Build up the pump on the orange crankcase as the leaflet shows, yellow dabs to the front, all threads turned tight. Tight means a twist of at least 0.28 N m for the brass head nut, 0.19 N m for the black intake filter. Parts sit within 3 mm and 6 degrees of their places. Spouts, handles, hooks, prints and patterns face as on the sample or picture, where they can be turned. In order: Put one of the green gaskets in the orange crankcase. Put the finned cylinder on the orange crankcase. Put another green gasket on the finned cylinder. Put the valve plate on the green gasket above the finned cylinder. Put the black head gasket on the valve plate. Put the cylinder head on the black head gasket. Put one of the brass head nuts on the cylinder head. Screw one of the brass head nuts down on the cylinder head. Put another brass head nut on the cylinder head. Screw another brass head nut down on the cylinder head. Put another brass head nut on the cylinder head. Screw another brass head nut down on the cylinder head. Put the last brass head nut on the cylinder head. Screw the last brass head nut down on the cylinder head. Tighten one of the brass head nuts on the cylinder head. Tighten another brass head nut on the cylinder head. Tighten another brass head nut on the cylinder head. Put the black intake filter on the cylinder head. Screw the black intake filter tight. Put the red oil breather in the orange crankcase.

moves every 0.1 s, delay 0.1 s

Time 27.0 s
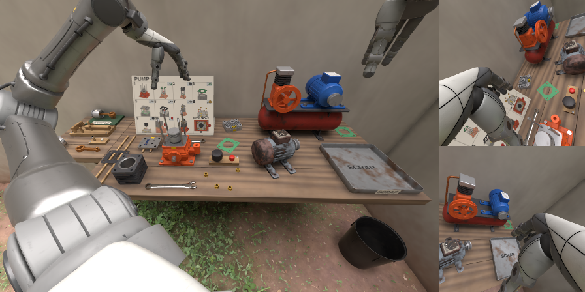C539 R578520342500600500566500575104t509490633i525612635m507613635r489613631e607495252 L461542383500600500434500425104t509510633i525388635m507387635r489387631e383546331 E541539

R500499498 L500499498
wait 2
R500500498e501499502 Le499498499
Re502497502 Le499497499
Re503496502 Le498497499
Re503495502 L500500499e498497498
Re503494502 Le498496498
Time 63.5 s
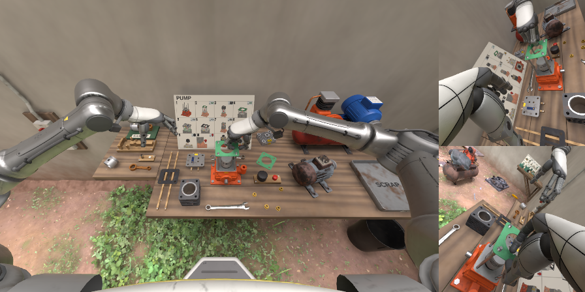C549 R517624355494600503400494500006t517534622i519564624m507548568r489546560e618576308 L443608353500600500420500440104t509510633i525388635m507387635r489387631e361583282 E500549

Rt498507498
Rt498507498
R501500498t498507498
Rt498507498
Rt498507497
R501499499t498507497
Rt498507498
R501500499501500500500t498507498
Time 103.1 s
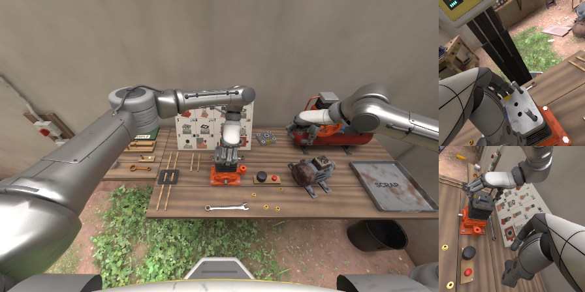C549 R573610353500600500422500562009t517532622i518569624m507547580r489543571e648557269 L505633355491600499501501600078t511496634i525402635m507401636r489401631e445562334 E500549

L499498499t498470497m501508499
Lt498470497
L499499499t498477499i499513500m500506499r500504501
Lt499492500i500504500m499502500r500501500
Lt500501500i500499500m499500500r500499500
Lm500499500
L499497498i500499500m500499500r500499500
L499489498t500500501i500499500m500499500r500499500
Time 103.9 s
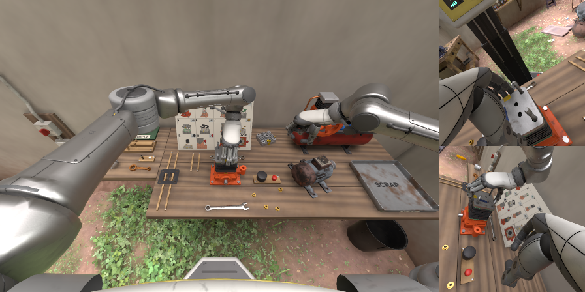C549 R573609353500600500422500562009t517532622i518569624m507547580r489543571e648557269 L505633355491600499501501600082t511499633i525400635m507400635r489400631e445561334 E500549

L498479498500499500500t500502500i500497500m500497500r500497500
L495472499500497500500t499506500i500494500m500493500r500494500
L490470499500493500500t499508499i500491500m500491500r500491500e486482502
L475472497500487500500t499509499i500491500m500491500r500491500e466482501
L459476496500481500500r500493500e448486498
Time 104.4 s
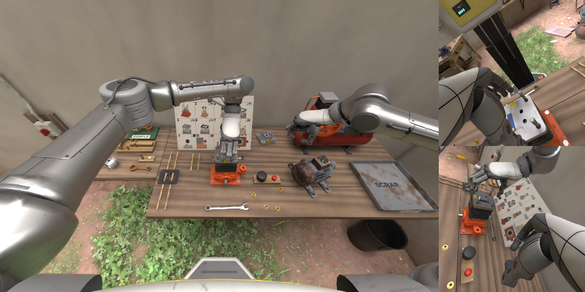C549 R573610353500600500422500562009t517532622i518569624m507547580r489543571e648557269 L503623355491600499496500600095t510504633i525393635m507393635r489394631e440556335 E500549

L446484496499478500500i500498500e435491492
L442489495499477500500t500501500e434493487
L441496495499476500500e435497482
L442497495499476500500e437496477
Re499501502 L441502495499477500500e441497474
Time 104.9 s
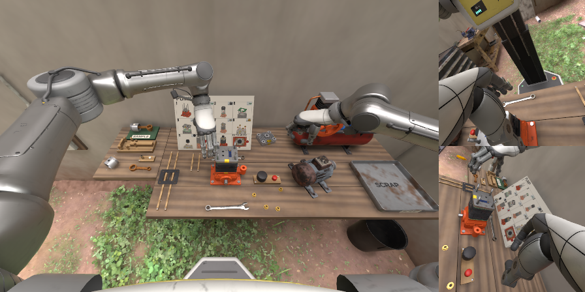C549 R573609353500600500421500562009t517532622i518569624m507547580r489543571e648557269 L479615353491600496460500592104t509510633i525388635m507388635r489387631e409550330 E500549

L442505495499477500500e445497471
L444513495499477500500e450502469
L447521495499477500500e455506468
L453531496500477500500e463510470
L460540496500477500500e471514474
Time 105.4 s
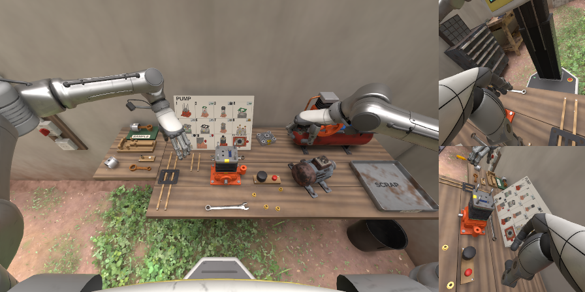C549 R573609353500600500422500562009t517532622i518569624m507547580r489543571e648557269 L451620352494599492426501568104t509510633i525388635m507388635r489387631e380549315 E500549

L469547497500477500500
L477551498500477500500
L486554498500477500500
L491555498500478500500e496525491
L496553498500479500500
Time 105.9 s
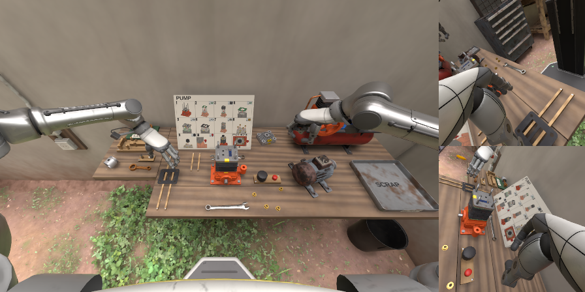C549 R573608353500600500422500562009t517532622i518569624m507547580r489543571e648556269 L437643351498599489405501532104t509510633i525388635m507388635r489387631e369558303 E500549

L499548499501480500500
L501538499501485500500
L501525499501490500500
L501512499501495500500
L501504499
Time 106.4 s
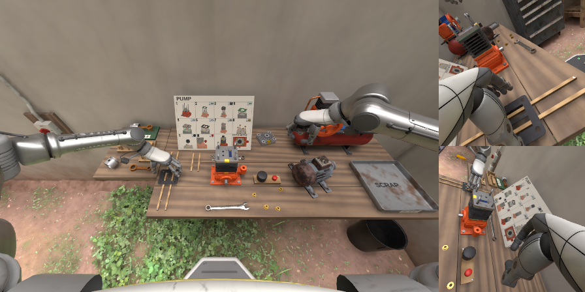C549 R573609353500600500422500562009t517532622i518569624m507547580r489543571e648557269 L436666350501599488400501503104t509510633i525388635m507388635r489387631e369569300 E500549

hold
hold
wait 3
L501499500
hold
hold
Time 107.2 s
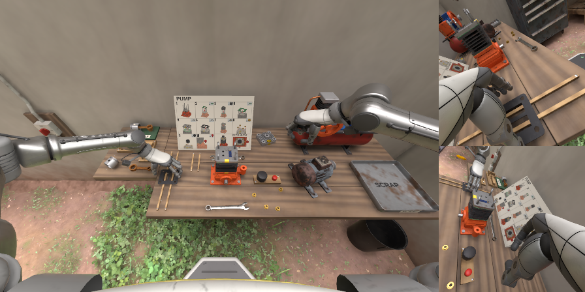C549 R573609353500600500422500562009t517532622i518569624m507547580r489543571e648557269 L436668351501599489400501501104t509510633i525388635m507388635r489387631e369570300 E500549

hold
L500505499501499500500
L500511499
L500515499e506509503
L500513499e507508505
L500510499
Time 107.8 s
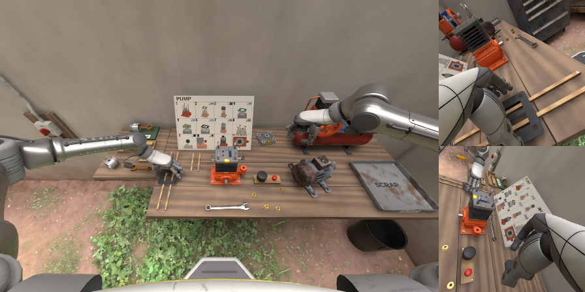C549 R573609353500600500422500562009t517532622i518569624m507547580r489543571e648557269 L436672351501599489400501500104t509510633i525388635m507388635r489387631e370573300 E500549

L499507499
L500504499
L500501499
hold
Lm499499500
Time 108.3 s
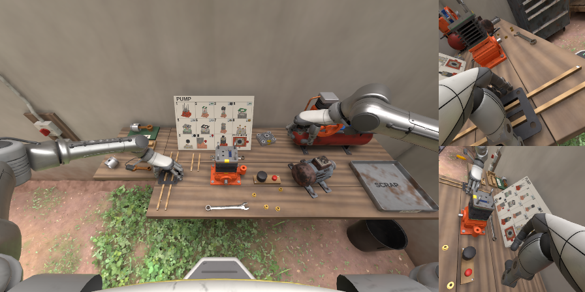C549 R573610353500600500422500562009t517532622i518569624m507547580r489543571e648557269 L436675351502599489400502500104t509510633i525388635m507388635r489387631e371575301 E500549

Lt501495501i500501500m499502500r500502500
Lt501492501i500504500m499505500r500505500
Li500503500m500506500r500505500
Lt501495500r500505500
Lt500500501i500493498m500506500r500505500
Lm500506500r500505500
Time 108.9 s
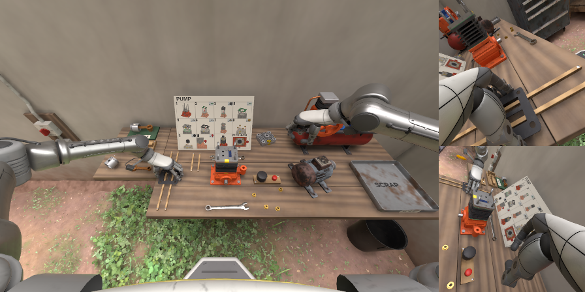C549 R573610353500600500422500562009t517532622i518569624m507547580r489543571e648557269 L436675351502599489400502500095t510504633i525394637m507391635r489392631e371575301 E500549

Lm500506500r500505500
Lt500501500m500507501r499500500
Lr500499500
Lt500501500m500502501
Lt500495501i500502501r500501500
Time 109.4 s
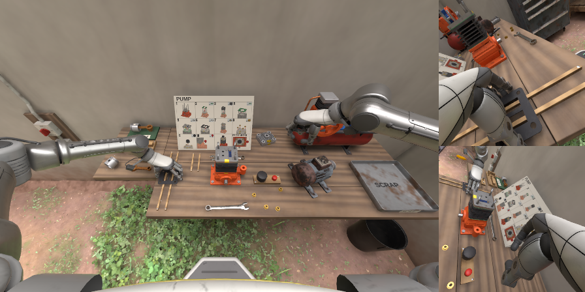C549 R573610353500600500422500562009t517532622i518569624m507547580r489543571e648557269 L436675351502599490400502500099t509507634i525388635m507396635r488395631e371575301 E500549

Lt500490502i500505501m499503500r500502500
Lt500487502i500506502m499505500
Lt499490501m500506500r500503501
L499500499t499491501i500503501m500507500
L499495499t499492501
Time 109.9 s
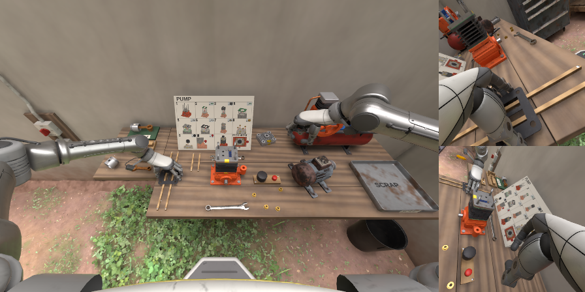C549 R573610353500600500422500562009t517532622i518569624m507547580r489543571e648557269 L436675351502599490400502500093t510504634i525393637m507395635r489395631e371575301 E500549

L499488499t499491501m500508500
L500478499t499491501r500502500
L500469499t499490501
L500458499t499490501e492474499
L501449499t499490502m500507501e491469498
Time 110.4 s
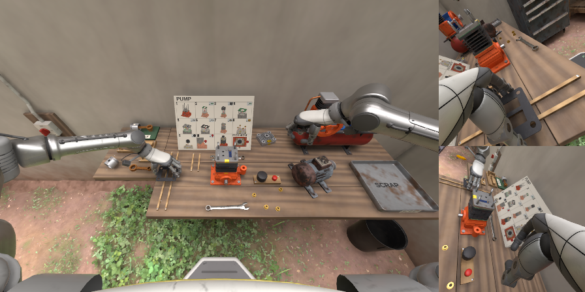C549 R573609353500600500422500562009t517532622i518569624m507547580r489543571e648557269 L436665351501599490400501500093t510504634i525394637m507396635r489396631e368570299 E500549

L504444499t498490502e491468496
L507443499t498490501e494469498
L513444500t498490501e498472501
L519447500499500499500t498490501e500474503
L527451501t498490502r500503500
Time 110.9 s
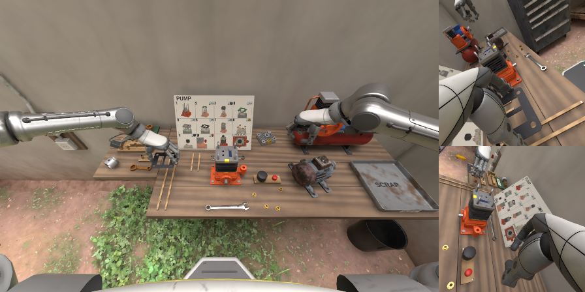C549 R573609353500600500422500562009t517532622i518569624m507547580r489543571e648557269 L440637351501599490400501500093t510504634i525394637m507396636r489396631e364553298 E500549

L535456501t498490502
L543463502t498490501
L548471502t498490501m500506500
L552480501t498490501e526493527
L555485501t497490501
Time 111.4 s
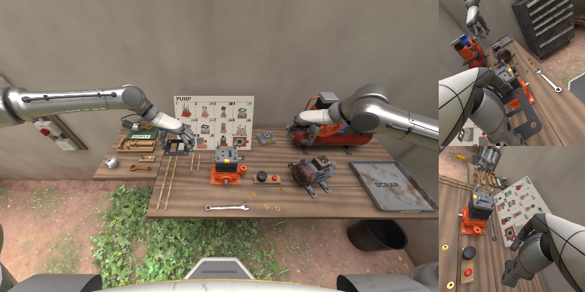C549 R573610353500600500422500562009t517532622i518569624m507547580r489543571e648557269 L460618352501599489400501500093t510504634i525394637m507396636r489396631e369544304 E500549

L556490502t497490501
L556493502501500499500t497490501
L556497502t497490501e539502529
L555498502t497490501e542501528
L553500502t497490502
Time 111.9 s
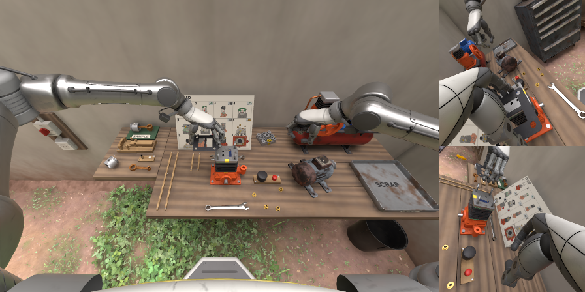C549 R573609353500600500422500562009t517532622i518569624m507547580r489543571e648557269 L489614353501599489400501500093t510504634i525394637m507396636r488396631e386543319 E500549

L546504501t497490502
L533507500t497490501
L518511500t497490501
L506508499t496490501
L500503499t496490501r501503500
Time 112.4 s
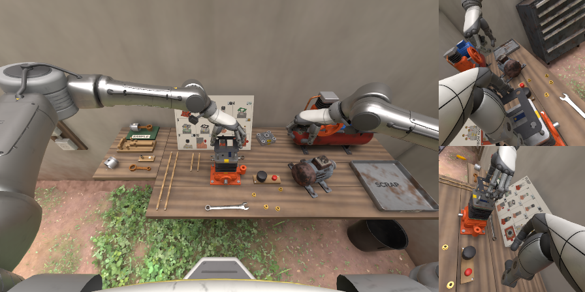C549 R573609353500600500422500562009t517532622i518569624m507547580r489543571e648557269 L507618354501599489400501500093t510505634i525394637m507396636r488396631e402545328 E500549

Lt496490501
Lt496490501
Lt496490501
Lt496490501
Lt496490501
L498500499t496490501
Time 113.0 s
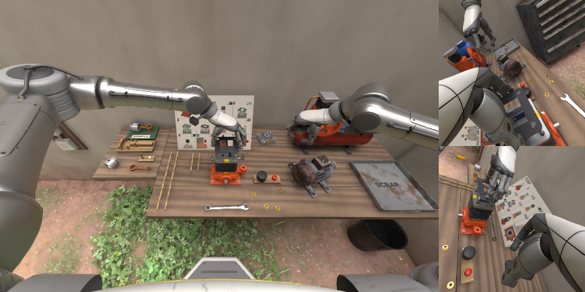C549 R573609353500600500422500562009t517532622i518569624m507547580r489543571e648557269 L507618354502599490400502500093t510505634i525394637m507396636r489396631e403546328 E500549

Lt496490501
Lt496490501
Lt496490501
Lt496490501
L499501498t496490501r500503501
L500505498499500501500t495490501
L500508498498501501500t495490501
L500508499t495490501r500502500
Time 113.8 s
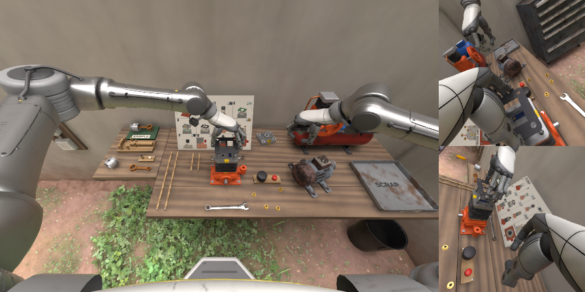C549 R573609353500600500422500562009t517532622i518569624m507547580r489543571e648557269 L507619354501599489400501500093t510505634i525394637m507396636r489396631e403547328 E500549

L500506499t495490501
L499505499t495490501m501506500
L499505498t495490501
L499505498t495490501r500503500e503502501
L499504499t495490501
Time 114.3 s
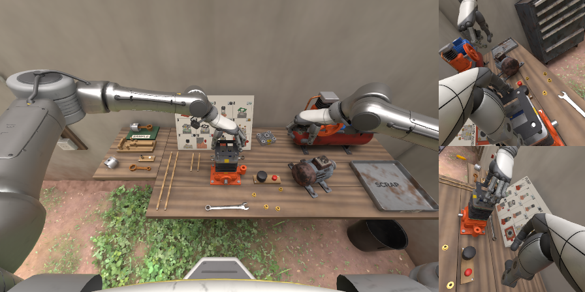C549 R573609353500600500422500562009t517532622i518569624m507547580r489543571e648557269 L507623354501599488400501501093t510504634i525394637m507396636r489396631e404549328 E500549

Lt495490501
Lt495490501
Lt495490501
Lt495490501
L499502498t495490501
L498508498500500499500t495490501
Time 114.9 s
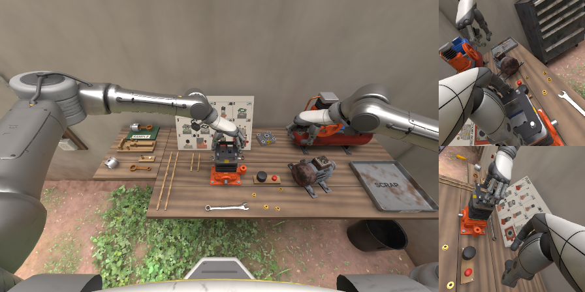C549 R573610353500600500422500562009t517532622i518569624m507547580r489543571e648557269 L507625354501599488400501501093t510505634i525394637m508396636r489396631e404550328 E500549

L498512498t495490501
L498512499t495490501
L499510499t495490501
L500508499t495490501i501500500m499506500
L500505499t495490501
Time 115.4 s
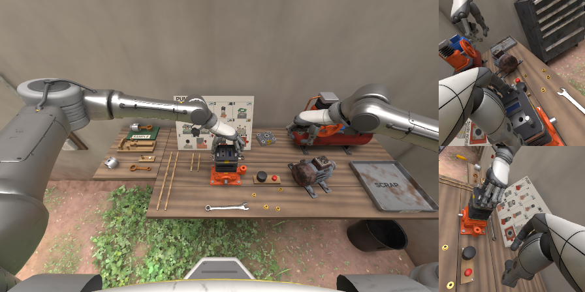C549 R573610353500600500422500562009t517532622i518569624m507547580r489543571e648557269 L507630354502599487400502501093t510505634i525394637m508396636r489396631e404554328 E500549

Lt495490501
Lt495490501i499501500
Lt495490501
Lt495490501
Rt500499501i500502502m500500502 Lt494490501r500503501
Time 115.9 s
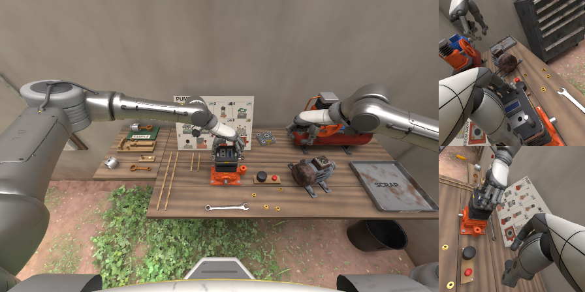C549 R573610353500600500422500562009t517532622i518569624m507547580r489543571e648557269 L507631354502599488400502501093t510504634i525395637m507396636r489396631e405555328 E500549

Rt498492506i499511508m499501510r500499506 Lt494490501
Rt495478512i501525512m498515537r499501526 Lt494490501
Rt493465510i504535509m498544550r498529554 Lt494489501r500502500
Rt494468504i504528503m499556542r498559553 Lt494489501
Ri506515498m501545517r500559531 Lt494489501
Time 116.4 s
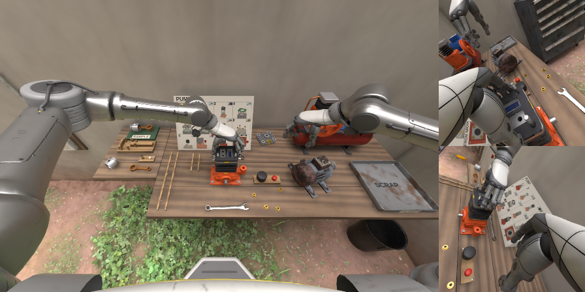C549 R573610353500600500422500562067t511505635i520603637m505573627r488555616e648557269 L507631354502599488400502501093t510504634i525395637m507396636r489396631e405555328 E500549

Rt499491498i504506498m502527502r501538506 Lt494489501
Rm501513499r501519498 Lt494489500i501501500
Rr501511498 Lt493489500m501506499
Rt500499500 Lt493490501
Rt500503500i501501499m500497500r500498500 Lt496495501m500503500r500502500
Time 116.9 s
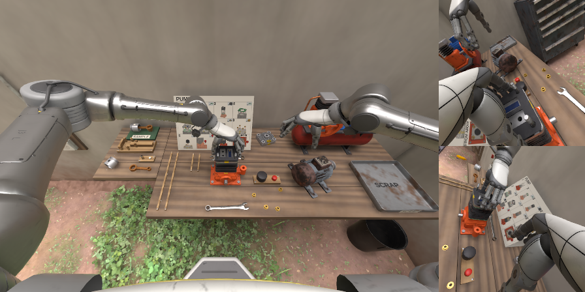C549 R573610353500600500422500562103t509491633i524608636m506612635r489612631e648557269 L507631354502599488400502501092t510504634i525395637m507396635r489396631e405555328 E500549

Rt500507501i501502499m500498500 Lt500500501i499500500m499500501r500500501
Rt500511502i500501500m500497501 Li499499500m499499501r500499500
Rt500499500i500504498m500499500 Lt500501500i499498500r500499500
R498502504500501500500i500505498m500499500 L499495498i500498500m500499500r500499500
R498509512500503500500t499495499i501505498 L499486498m500499500r500498500
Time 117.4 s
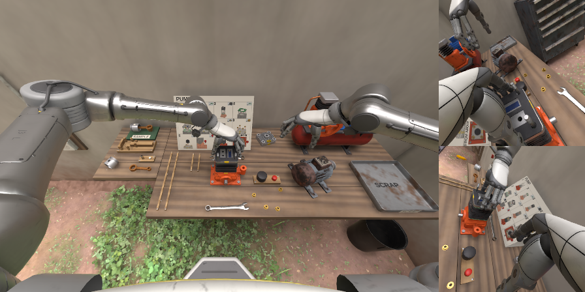C549 R573610353500600500422500562095t510496634i524606637m506609635r488609631e648557269 L507631354502599488400502501096t509506634i525393636m507395636r489395631e405555328 E500549

R497517521500506500500i501505498 L497477499501499500500t500502499m500496500r500496500
R497523528499508501500 L493473499501497500500t500503499i500498499m500494499r500495500e493480498
R497527534499509501500 L482474498501493500500i500497499m500494500r500494500
R496530538500510501500 L467476498502489500500i500496499m500496500
R495532540500511500500 L455480498502487500500t500501500
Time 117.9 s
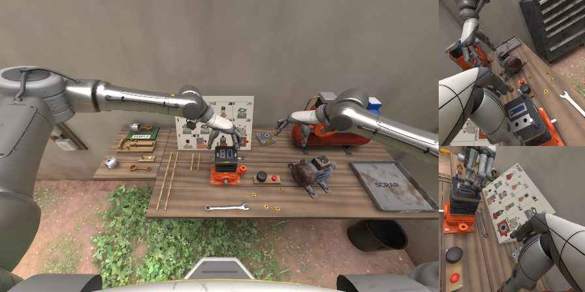C549 R572621367498600498430500571098t509493634i525606637m506609635r488609631e643567277 L502620354502599489400502494102t509509633i525393636m507388635r489388632e400547327 E500549

R495532540500512500500 L449483497502486501500t500501500i500496499
R496532541500512501500 L448488497502486501500e459486471
R497533541500511501500 L448490497502486501500e462486469
R497533541500511501500 L448492498502486501500
R497533541501512500500 L447493498502486502500
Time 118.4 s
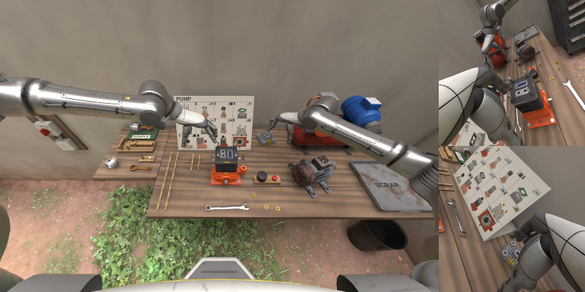C549 R571637388495600497445500583098t509493634i525606637m506609635r488609631e631581290 L477613354503600495405502470104t509510633i525389635m507387636r489387632e378538312 E500549

R496532541501512500500 L447494497502486502500
R496532540501511501500 L448493497502485502500
R497530538501510501500 L450494497502486502500
R498527533501510500500 L455494498501488502500
R499522527501508500500 L463495498501490501500
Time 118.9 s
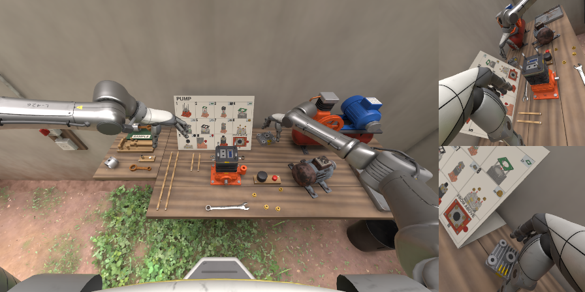C549 R570654408492600497461500592098t509493634i525606637m506609635r488609631e614592303 L451610353501600499415501447104t509510633i525389635m507387636r489387632e361534292 E500549

R499518522501507500500 L473496499501492501500
R500511515 L484498498500495501500
R500505507 L494499499500498501500
R502501501501501500500 L499499499
hold
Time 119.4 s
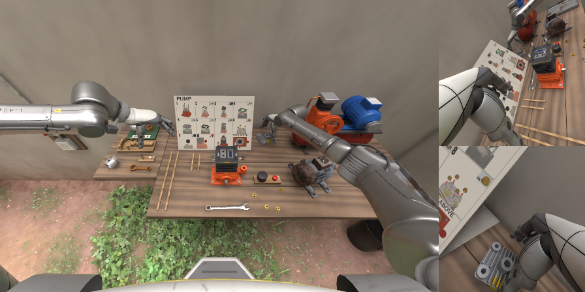C549 R569661417492600497469500595098t509493634i525606637m506609635r488609631e602594310 L441609353500600500421500439104t509510633i525389635m507387636r489387632e356532283 E500549

hold
hold
hold
L502499499e503497505
hold
R501498499
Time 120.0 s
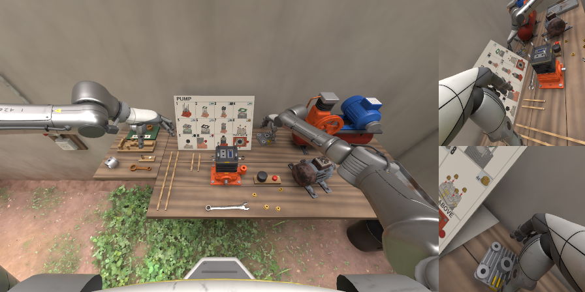C549 R569661417492600498469499595098t509493634i525606637m506609635r488609631e602595310 L441609353500600500421500439104t509510633i525389635m507387636r489387632e356532283 E500549

hold
hold
R500506498
R500514498500500499500
R500519498
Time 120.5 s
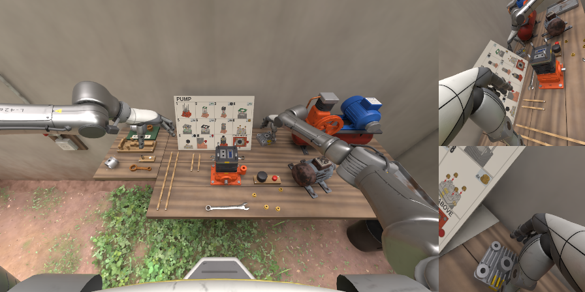C549 R569663417492600498469500595098t509493634i525606637m506609635r488609631e602595310 L441609353500600500421500439104t509510633i525389635m507387636r489387632e357532283 E500549

R500519499
R501518498
R500516498
R501513498
R500509499
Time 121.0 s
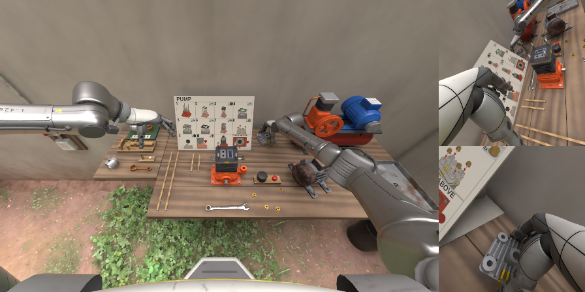C549 R570672417493600498469500595098t509493634i525606637m506609635r488609631e597598310 L441609353500600500421500439104t509510633i525389635m507387636r489387632e357532283 E500549

Ri500503499
Ri500502499
R501499498i500504498
Ri500503498
Ri500506497
Ri500504497
Ri500506496
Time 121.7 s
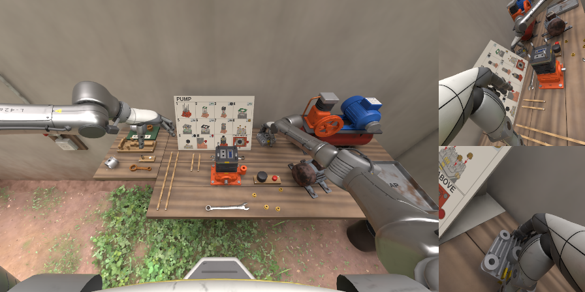C549 R570674417493600498469500595099t509493634i525607637m506609635r488609631e595599311 L441609353500600500421500439104t509510633i525389635m507387636r489387632e357532283 E500549

Ri500504498
Ri500500501
R500499498i500497502
hold
hold
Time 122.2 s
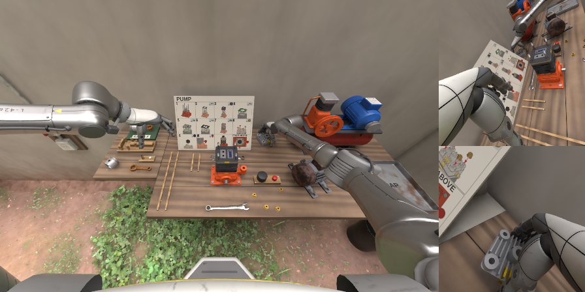C549 R570674417493600498469500595100t509493634i525611635m506609635r488609631e595599311 L441609353500600500421500439104t509510633i525389635m507387636r489387632e356532283 E500549

Rt501504500i500497500m500496500r500497500
Rt501505500i500495500m500495500r500495500
Rt501505500m500495500r500495500
Rt501505500i500496500m500495500r500495500
Rt501505500i500495500m500495500r500495500
Rt501505500m500495500r500495500
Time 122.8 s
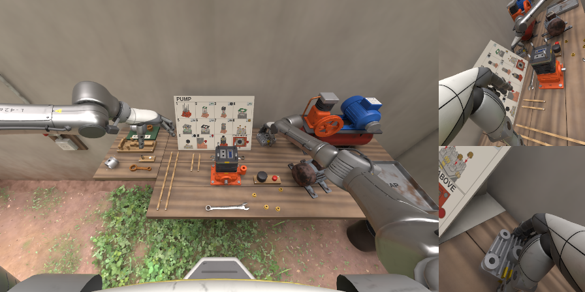C549 R570674417493600498469500595087t510499634i525603636m506603635r489603631e595599311 L441609353500600500421500439104t509510633i525389635m507387636r489387632e357532283 E500549

Rt500501500i500496500m500495500r500495500
Ri501500500m501500500r500495500
Rt501523500i500489501m500494500r500497500
Rt503546494i499477500m500488499r500495500
Rt506562485i498466497m500482498r500492500
Rt506560484r500491500
Rt506560484i498465496m500480498
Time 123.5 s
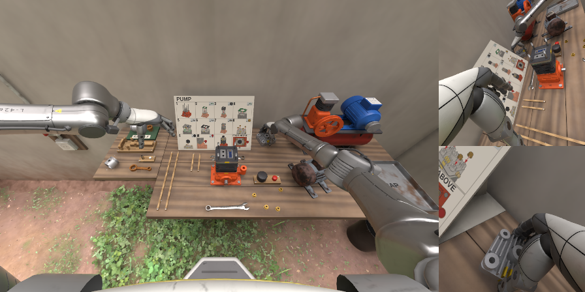C549 R570674417493600498469500595077t511505634i525598636m507599635r489599631e595599311 L441609353500600500421500439104t509510633i525389635m507387636r489387632e356532283 E500549

Rt506559483r500490500
R500495498t506559483m499480497
R500490498t506559483
R501481499500501500500t506559483
R500472499t506559483
R500461498501502500500t506559483e517487500
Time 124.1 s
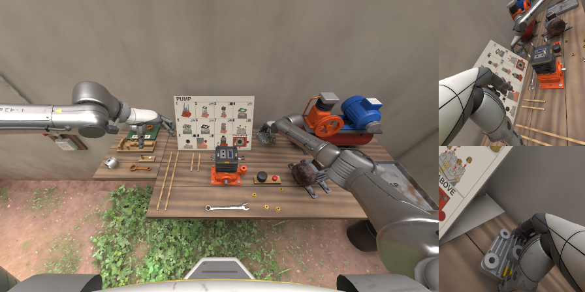C549 R570672416493600497470500595077t511505634i526598636m507599635r489599631e597598310 L441609353500600500421500439104t509510633i525389635m507387636r489387632e356532283 E500549

R500452498501503500500t506559483e520483500
R499445498500504501500t506559483
R498442497500504501500t506559484
R495442494500503500500t506559484
R491442491500503500500t506559484
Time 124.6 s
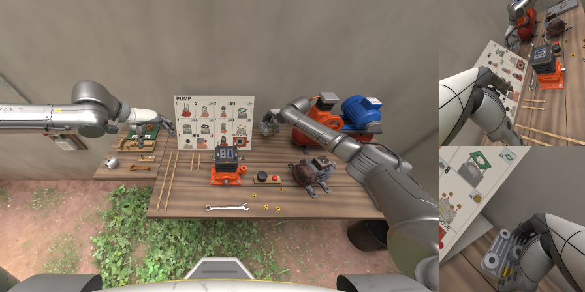C549 R569649416492600498475500597077t511505634i525598636m506599635r489599631e608591308 L441609353500600500421500439104t509510633i525389635m507387636r489387632e356531283 E500549

R486445486499504500500t506559483
R482449481499504500500t505559483
R476454475500503500500t505559484
R471460471500503500500t505559484e506490500
R466468467499503500500t505559484e502494501
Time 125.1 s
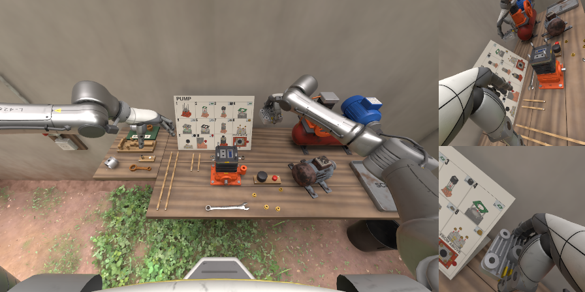C549 R562623409493600499482499598077t511505634i525598636m506599635r489599631e614583307 L441609353500600500421500439104t509510633i525389635m507387636r489387632e356531283 E500549

R463475464499504500500t505559484e498499502
R461482462500504500500t505559484e495504502
R460488461500503501500t505559484e492507503
R459492460499503501500t505559484
R459495459499503500500t505559484
